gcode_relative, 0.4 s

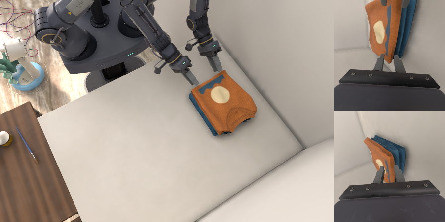R 456 237 902, 76 33 -56, -57 -6 -82, 28. L 444 363 901, 82 8 -57, -57 -6 -82, 28. Base. Camera 853 -122 1880, -32 18 -93, 46 89 2

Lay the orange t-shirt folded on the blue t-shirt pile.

T1 G91 G1 X1.7 Y0.2 Z-0.9 A-0.1 B0.1 C0.0 S27.6
T2 G91 G1 X1.7 Y0.2 Z-0.9 A-0.1 B0.1 C0.0 S27.6
M100 (base) -17.8 -3.2 0.0
